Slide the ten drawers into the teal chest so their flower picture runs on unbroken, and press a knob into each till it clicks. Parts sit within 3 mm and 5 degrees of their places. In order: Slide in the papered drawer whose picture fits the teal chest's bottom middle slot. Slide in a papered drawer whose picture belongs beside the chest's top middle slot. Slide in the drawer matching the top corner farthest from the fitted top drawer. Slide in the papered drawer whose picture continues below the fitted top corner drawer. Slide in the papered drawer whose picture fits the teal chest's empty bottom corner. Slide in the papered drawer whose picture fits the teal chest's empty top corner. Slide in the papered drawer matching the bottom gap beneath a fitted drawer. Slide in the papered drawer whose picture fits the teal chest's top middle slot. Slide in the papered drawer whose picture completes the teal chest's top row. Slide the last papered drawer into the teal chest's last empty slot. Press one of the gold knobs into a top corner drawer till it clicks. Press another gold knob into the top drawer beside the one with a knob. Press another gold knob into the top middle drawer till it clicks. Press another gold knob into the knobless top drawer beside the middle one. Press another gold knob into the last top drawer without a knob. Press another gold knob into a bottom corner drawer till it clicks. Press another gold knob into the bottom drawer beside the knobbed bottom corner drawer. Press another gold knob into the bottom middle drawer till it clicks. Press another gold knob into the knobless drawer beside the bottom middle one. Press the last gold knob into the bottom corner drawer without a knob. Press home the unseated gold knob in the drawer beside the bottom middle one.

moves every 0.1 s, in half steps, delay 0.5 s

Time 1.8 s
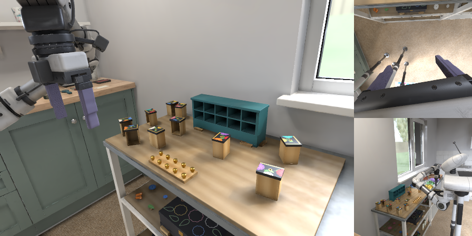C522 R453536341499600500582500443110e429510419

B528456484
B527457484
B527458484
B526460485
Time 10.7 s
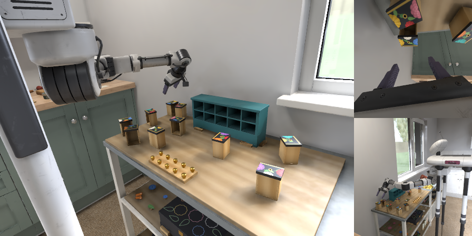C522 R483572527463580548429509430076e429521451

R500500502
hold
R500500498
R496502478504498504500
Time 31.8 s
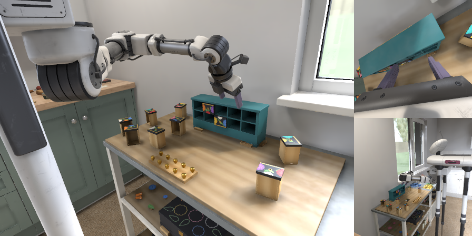C522 R552559426524588541549526416076e465499447

R574570442473530538500e607556402
R561572453476524528500e589552405
R540560471483516519500
R519544485489510513500
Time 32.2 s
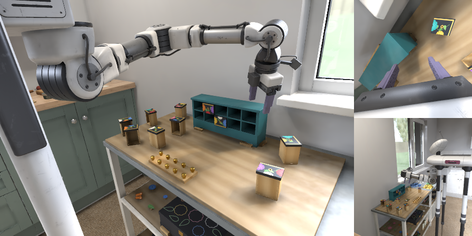C522 R571562409493597522513523404076e497504431

R508522497494506504500
R502508502498502500500
hold
hold
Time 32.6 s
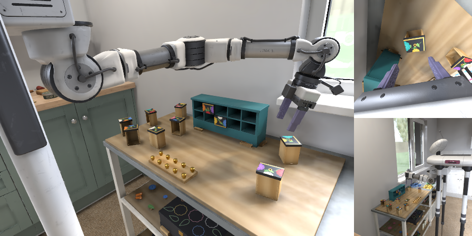C522 R585576397470595507489504401076e517515412

hold
hold
R500518502500498500500
R500536504
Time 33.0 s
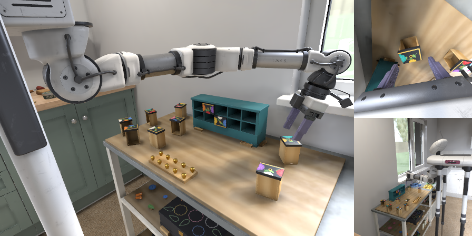C522 R587580396466594505485500401076e518517409

R500546504500498500500
R500540502
R498530500
R500516500
R500508500
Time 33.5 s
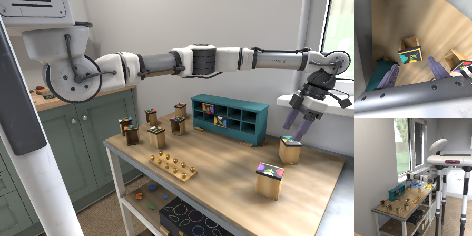C522 R587581396466594505486500401076e518518409

hold
hold
R500498500500500500468
R500500500
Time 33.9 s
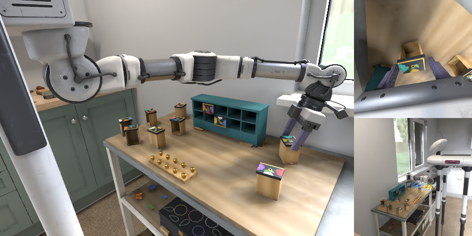C522 R587590397466594504487500401076e518523408

hold
hold
hold
hold
hold
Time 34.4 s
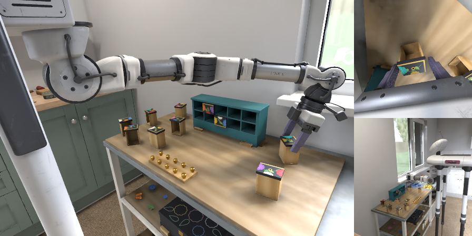C522 R587590397466594504487500401076e518523408

hold
R494486494502498498500
R487472489508498493500e484474527
R473460482515492485500e468462550
R456456475522486476500
R444462478530482466500
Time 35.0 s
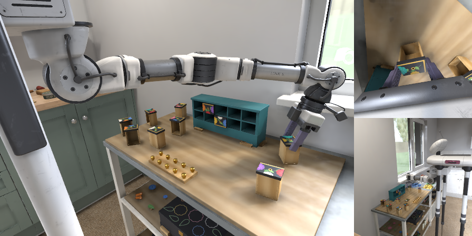C522 R587591397466594504487500401059e518523408

R441470486535478457500e440448562
R442480498534474449500e442452554
R445486510534472445500e447460544
R449492520530472442500e447470540
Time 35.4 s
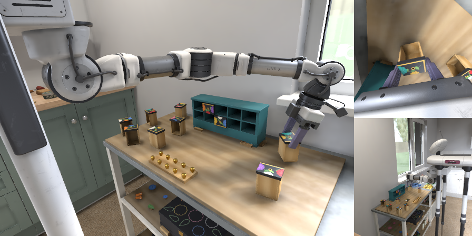C522 R582585394473596511491509401059e512516418

R454496525528474438500
R458498531525476434500
R459498537521478432500
R461498543517482433500e456510531
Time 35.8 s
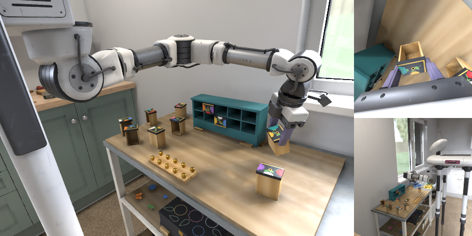C522 R570579392502594533515533407059e499507430

R461498549513486431500e456516527
R464494555511488431500e450526530
R468492554507492435500e450524528
R481490543504496452500
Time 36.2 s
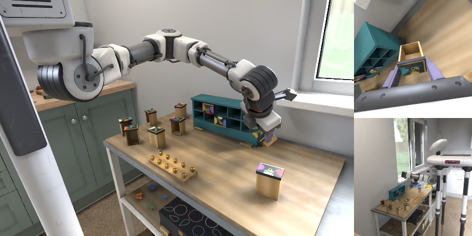C522 R560578398534577554548535420059e490505437

R496492530502498472500
R503496516501500488500
R502498506
hold
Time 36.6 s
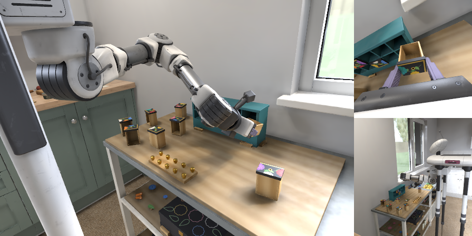C522 R553577407557551564567516427059e482508442

hold
R500500502
R502502506500500498500
R505502510
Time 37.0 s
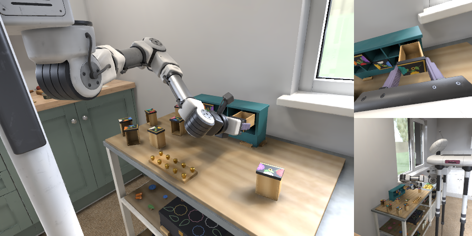C522 R551576414566535566570500429059e476510445

R507500510
R509498509
R509500509
R509500507
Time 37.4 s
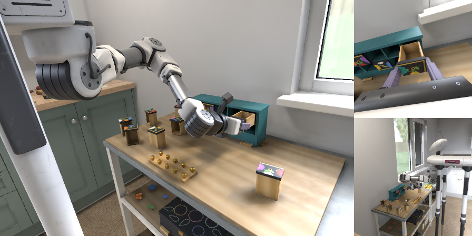C522 R551576415567535566570500429059e476510445

hold
R502500502
hold
hold
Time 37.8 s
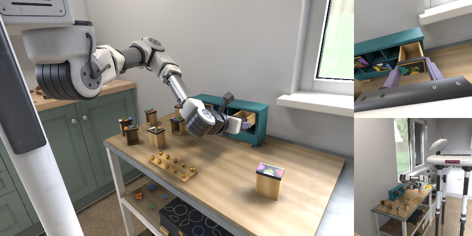C522 R552576417567534566570500429059e475510445

R509500509
R517500519e498490500
R524498524e500488498
R526498526e496492500
R522500522e498492500
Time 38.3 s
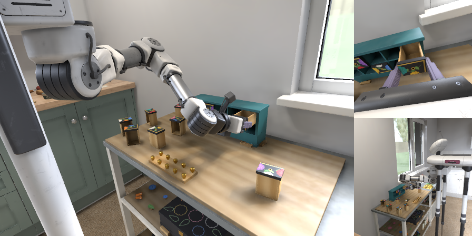C522 R553576418567534566570500429059e474510445

R515500515500500500510e500494500
R509500507500500500508
hold
hold
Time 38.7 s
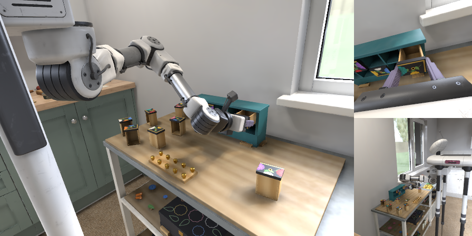C522 R557576421567534566570500429059e474509445

hold
hold
R498500498
R487500489
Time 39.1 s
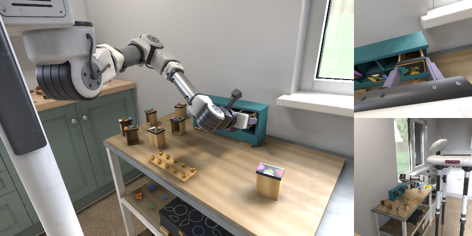C522 R560576424567534566570500429059e474508445

R476500478
R474500480
R479500489
R482500505e490492503
R487500515e486488503
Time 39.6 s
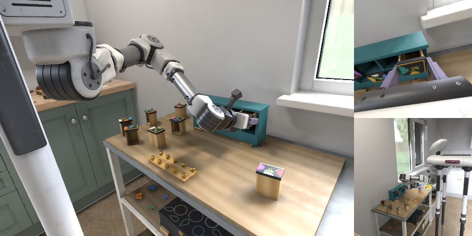C522 R560576424567534566570500429067e474508445

R502500522e488488503
R516500527
R522500524
R519500519
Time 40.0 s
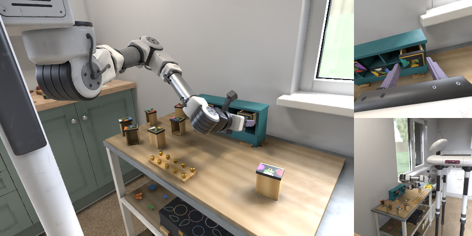C522 R555576421567534566570500429067e472509446

R513500511
R506500506
R502500502
hold
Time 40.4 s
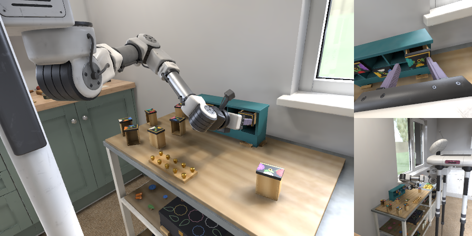C522 R556576426567534566570500429067e470507447

hold
R488500495494500506500
R467498488487500513500e478474502
R429498491474500526500e434446509
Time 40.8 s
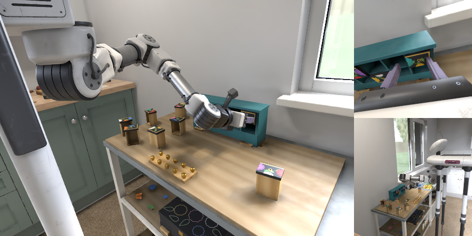C522 R558576428567534566570500429067e470507447

R396500498463500539509e390422510
R372506505453500548500e350430505
R364512508450498552500e333456498
R366514510447498550500e333488490
R372512511449500548500e356492478
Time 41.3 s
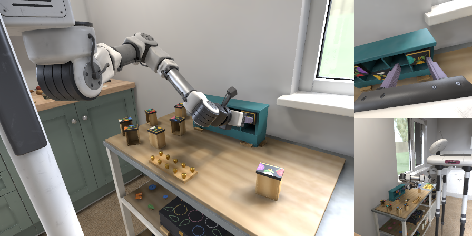C522 R555576426565540564570500429067e468504447

R377510513451500548500e382498475
R375508513451500548500e404508473
R367508516449498550500e422508474
R361504520448498552500
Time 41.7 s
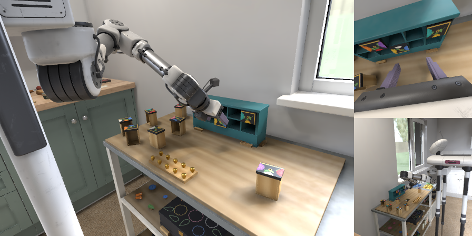C522 R530577427546576546571500429068e439492448

R365500524450498552500
R379500525453498548500
R417502520465500537500
R453504513476500524500e511506507
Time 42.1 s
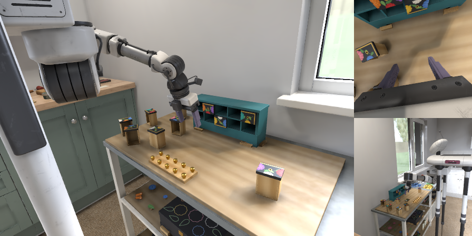C522 R504579429516598515571499430076e413491444

R480504505487500513500
hold
hold
R500518498
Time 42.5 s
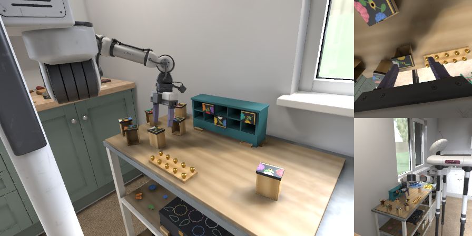C522 R474579434478595477572500431076e403493440

R500536498
R500544498502498500500
R500540500
R500528500
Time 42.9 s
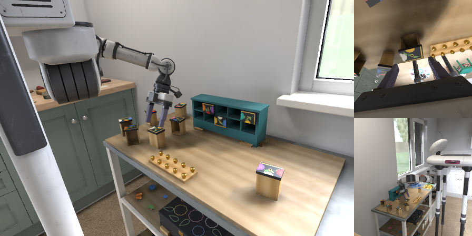C522 R470580436471591469572499431076e405494441

R500516500500500500500
R500508500
hold
hold
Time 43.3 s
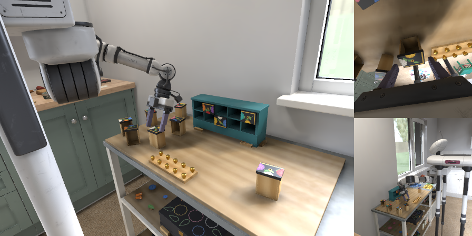C522 R470587435471591469573500432076e405499443

R500500500500500500468
hold
hold
hold
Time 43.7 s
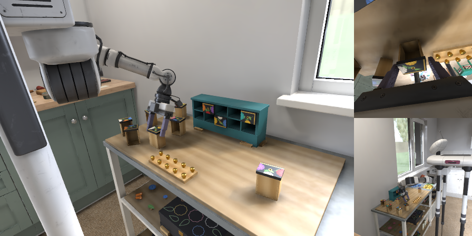C522 R470590435471591469573500432076e406500443

hold
hold
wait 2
R510490497504500498500e500484498
R524480492509500491500
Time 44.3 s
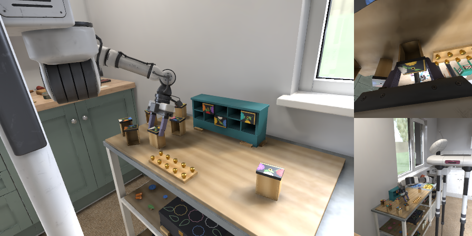C522 R470590435471591469573500432059e406500443

R559474482519500481500
R594476473530500470500
R620484465539500461500e539482511
R632492464543500457500e555488518
R636498464547502452500e572496523
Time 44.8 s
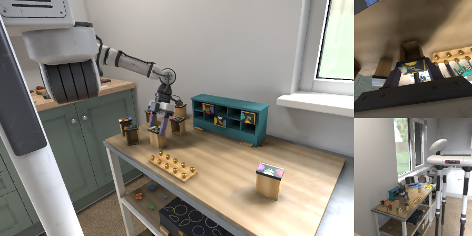C522 R473588434474592472573500431059e406498443

R638500466550502448500
R632500466552502448500
R626502467550502448500
R622504469550502448500
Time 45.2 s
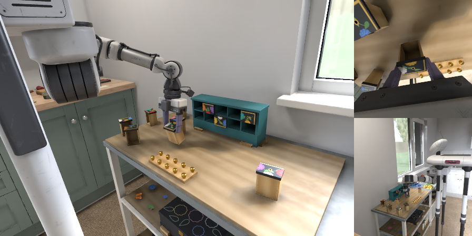C522 R492585429494600494573500432059e410495444

R620508469552502448500e651584503
R610512470553502450500e655584487
R592514473549500454500
R561514486536500465500
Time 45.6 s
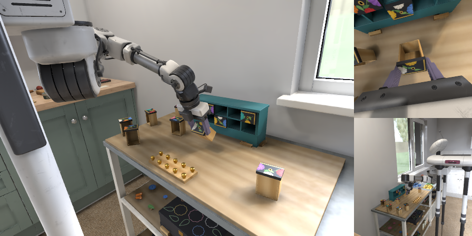C522 R520585422529591530572500431059e429497449

R530512498520500478500
R510506503509500491500
Re510496497
hold
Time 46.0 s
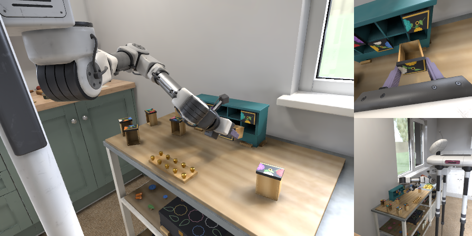C522 R544587415557559557571500429059e459514450

hold
hold
R504500502
R508500503502500498500
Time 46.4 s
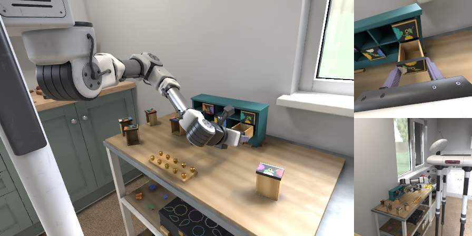C522 R550589415564543564571500429059e472523446

R508500505
R509500507500500500500
R509500509
R509500509
R506500506
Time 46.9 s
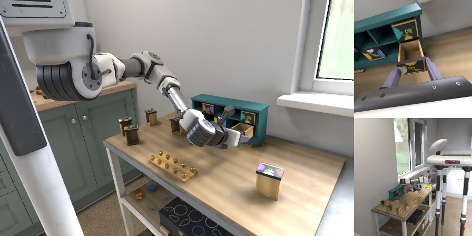C522 R551589415564543564571500429059e472523446

hold
hold
R500500500
hold
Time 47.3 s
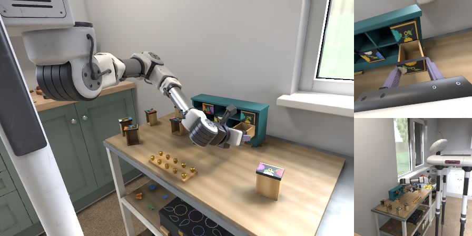C522 R553589416564542564571500429059e472523446

R504500504
R513500513
R522500520e498490502
R526500524e502488500
R526500524e502490500
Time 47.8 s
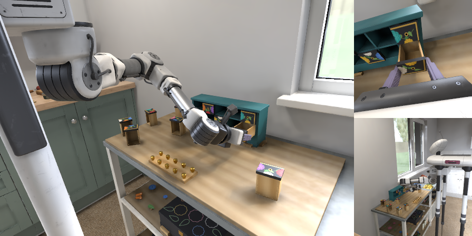C522 R553589417564542564571500430059e472523446

R519500519
R513500511500500500510
R506500506500500500508
hold
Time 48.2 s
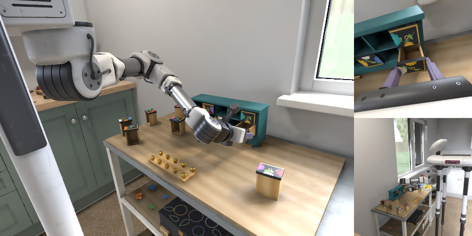C522 R556589420564542564571500429059e472522446

hold
hold
hold
R494500494
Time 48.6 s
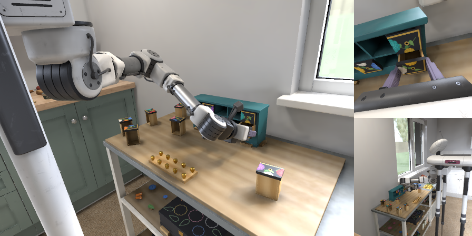C522 R560589424564542564571500430059e472520446

R483500481
R474500476
R475500484e498502500
R480500497e494492502
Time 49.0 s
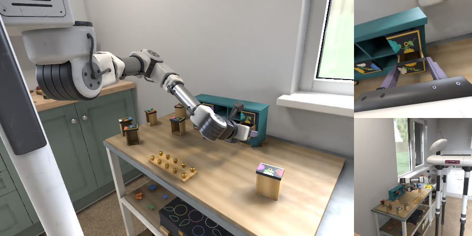C522 R560589424564542564571500430067e472520446

R483500511
R491500519
R510500523
R522500524
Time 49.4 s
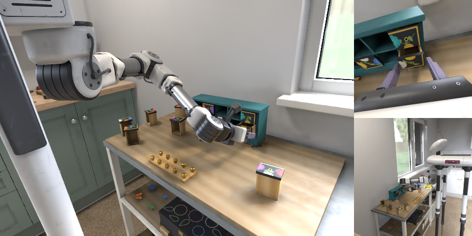C522 R556589420564542564571500430067e471522446

R522500522
R515500517e502492500
R509500509e504490500
R504500504
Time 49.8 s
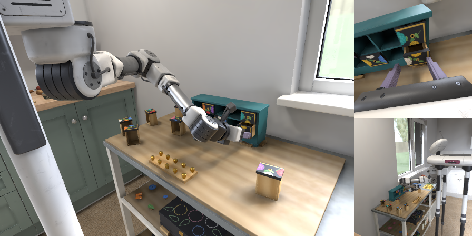C522 R554589423564542564571500430067e469520447

R502500502
hold
hold
hold
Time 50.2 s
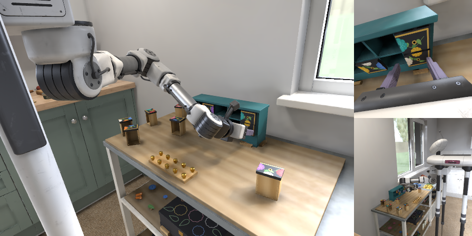C522 R558589427564542564571500430067e468519448

R484500501
R466500506496500504500
R438496525491500511500
R413490546483498517509e403436517
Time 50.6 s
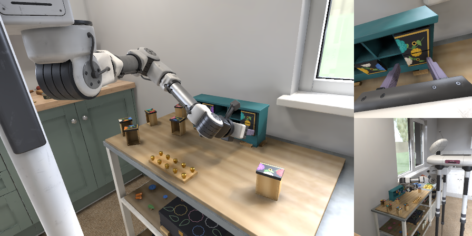C522 R558589427564542564571500430067e469519447

R398484562472494524500e376400511
R393478568464492531500e371380491
R389474570460490535500e358394478
R389474568458488535500e349436471
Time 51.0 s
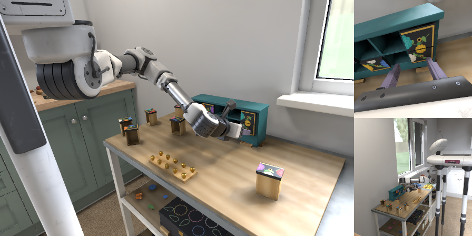C522 R553589428563545563571500429067e466518448

R389474568460488531500e359470464
R391478568464488529500e379490463
R395486566472490524500e405494463
R404494561479494520500e422514470
